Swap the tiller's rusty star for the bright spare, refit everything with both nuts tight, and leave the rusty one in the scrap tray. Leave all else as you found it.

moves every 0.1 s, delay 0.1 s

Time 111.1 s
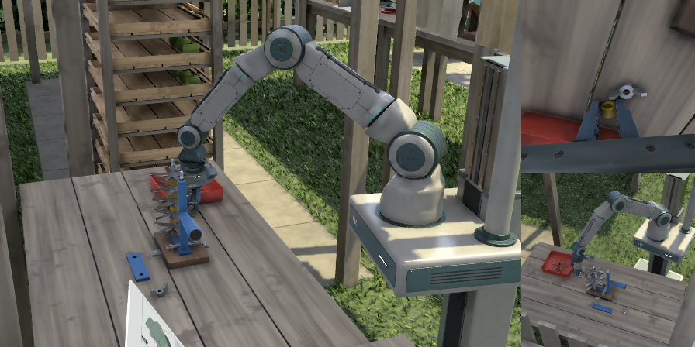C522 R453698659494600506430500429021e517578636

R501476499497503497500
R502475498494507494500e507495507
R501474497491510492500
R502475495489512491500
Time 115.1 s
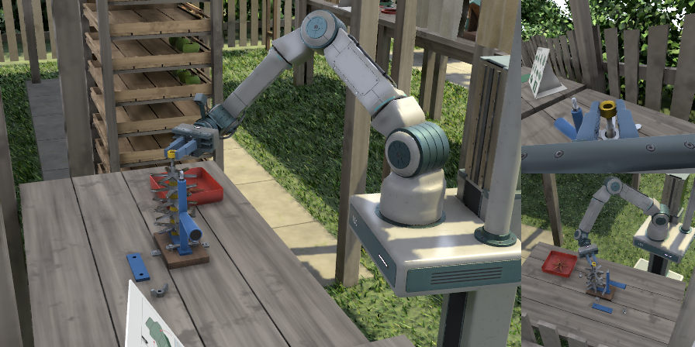C522 R448639615454509412411500546021e540574661

R500517500
R500516500
R500512500
R500508500
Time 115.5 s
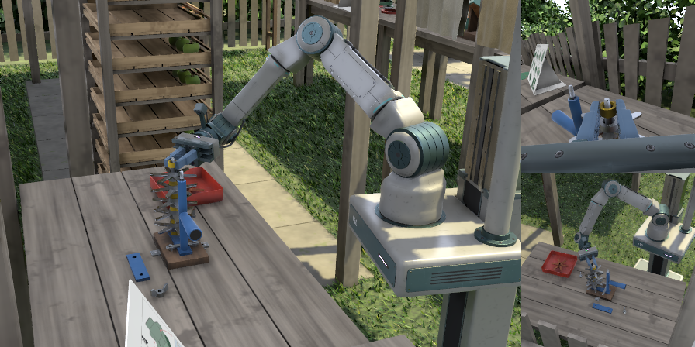C522 R448645615454509412411500546021e538578663

R500505500
hold
hold
R500500500500500500521
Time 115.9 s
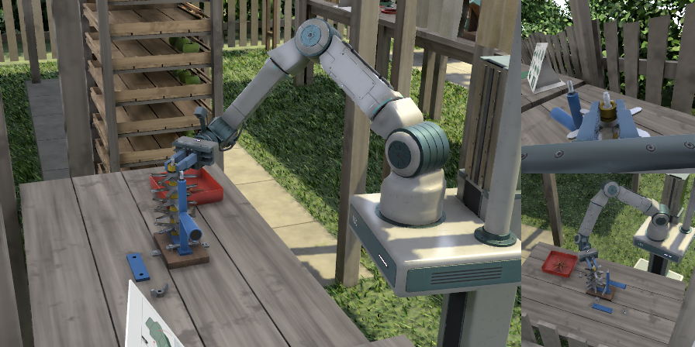C522 R448647615454509412411500546021e537580663

hold
hold
hold
R500499500
R500492500
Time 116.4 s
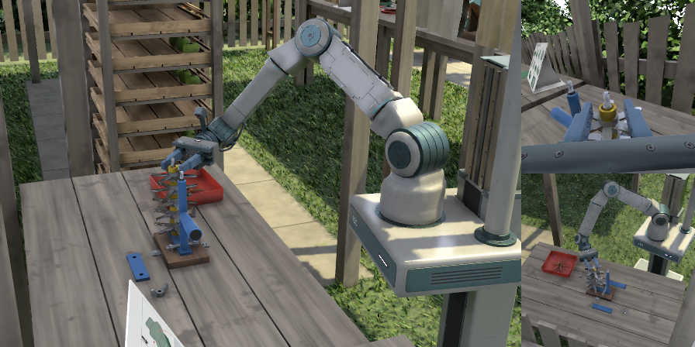C522 R448647615454509412411500546042e537580664

R500484499501499500500
R501475498505497498500
R500471496510494495508
R497473490514492494500
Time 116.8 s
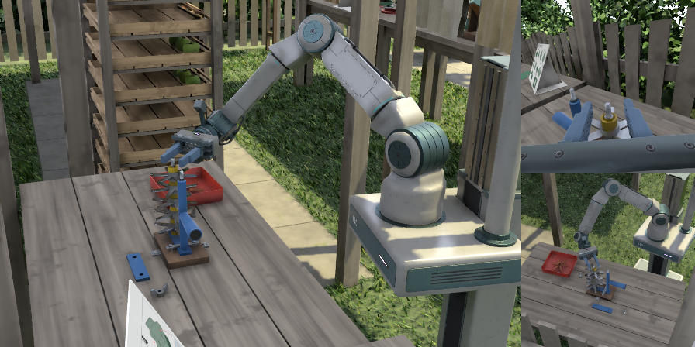C522 R448643615455510411411500546042e539576661

R493479482515491494500
R489488475515490494500
R487495472516490494500
R486504471517490495500
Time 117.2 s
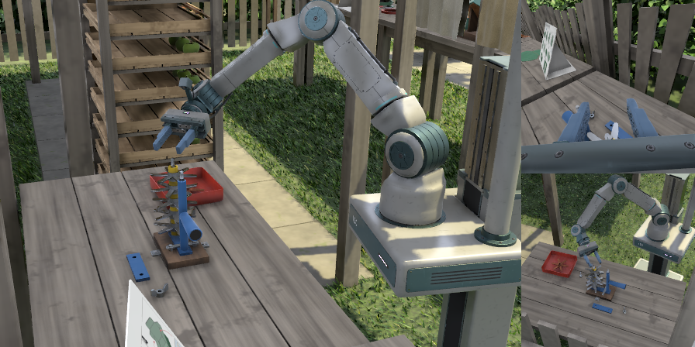C522 R446633609468532411406500534050e537566649

R486509472517490496500
R487515473517491496500
R487519475517491497500
R488523477517491498500
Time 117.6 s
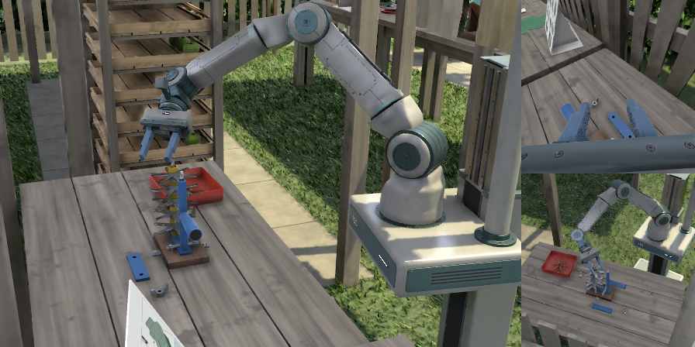C522 R440636597483554418402500520050e529566637

R489526480517490498500
R491529483517490498500
R492531485517490499500
R493533487517491500500
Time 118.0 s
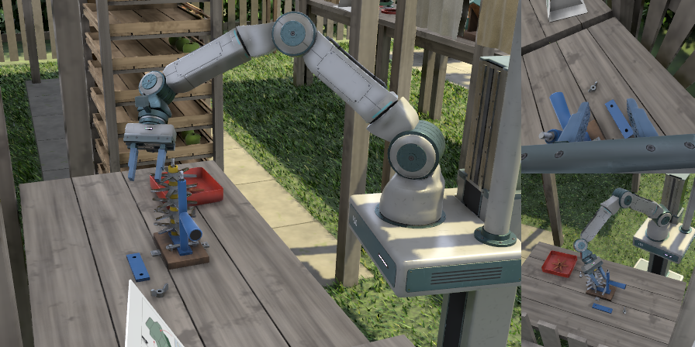C522 R436646589496573431400500506050e520570626

R494533489517491501500
R494533491517490501500
R495534493517490502500
R496535495517490502500
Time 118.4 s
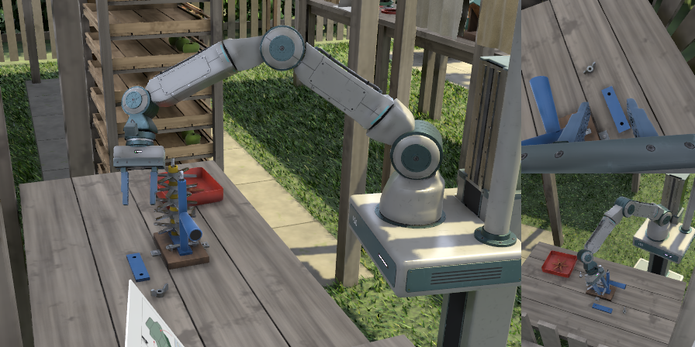C522 R433660584504587450400500493050e512576616

R497536497517491503500
R497535498517491504500
R497536500517490504500
R498535501517490504500
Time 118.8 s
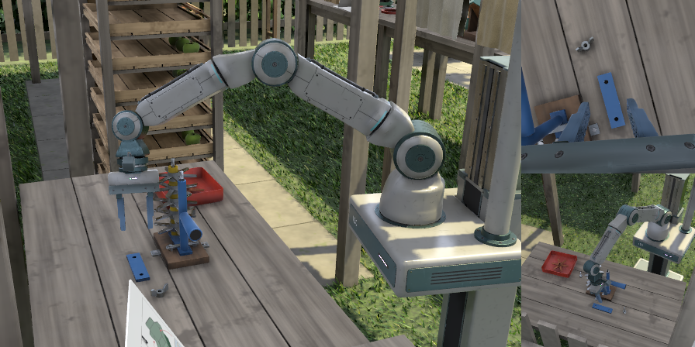C522 R431674583506596473402500480050e508581605

R498534502516491505500
R498528502514492505500
R499521502511494504500
R500512501506497502500
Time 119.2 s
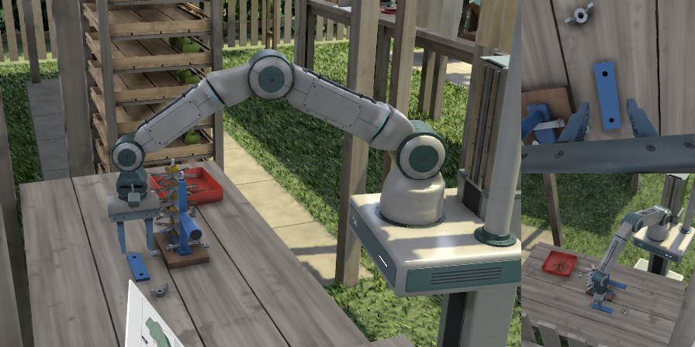C522 R430688583502600495406500467050e506586595

hold
R500500501
hold
hold
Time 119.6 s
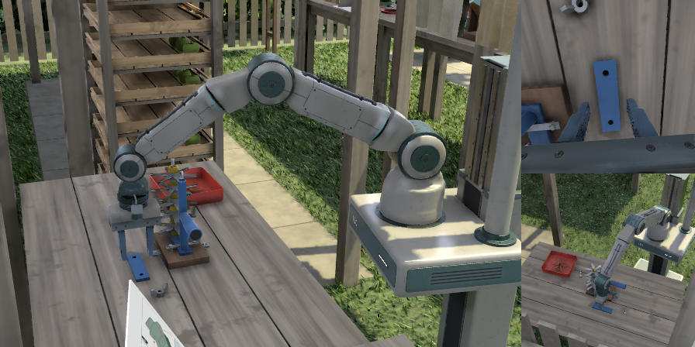C522 R430691584500600500407500464050e505587592

R500508500e497505504
R500516500
R500519500
R500515500
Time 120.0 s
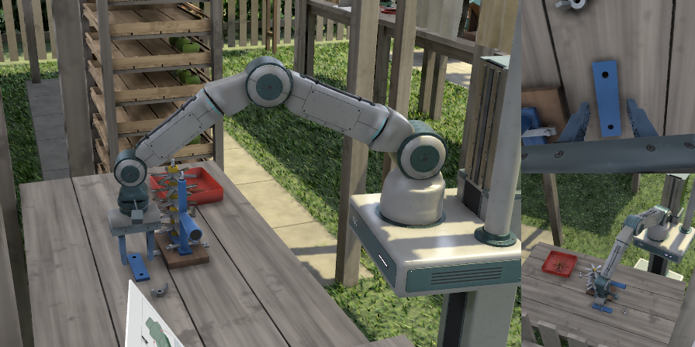C522 R430695584500600500407500465050e504589593

hold
R500503500
R500500500
R501500500500500500472
